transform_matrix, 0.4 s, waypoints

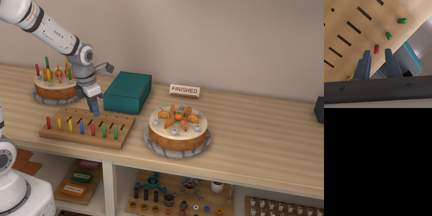R 431 -86 131, 12 -8 -99, -54 -84 1, 24. Base. Camera -398 -674 752, 80 32 -52, 39 -92 4
matrix: 0.834 -0.540 0.117 0.431 -0.533 -0.842 -0.083 -0.086 0.143 0.007 -0.990 0.131; gripper: 0.024
base: 0.000 0.000 0.000

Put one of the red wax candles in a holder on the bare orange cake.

matrix: 0.828 -0.548 0.122 0.426 -0.541 -0.837 -0.083 -0.077 0.147 0.002 -0.989 0.111
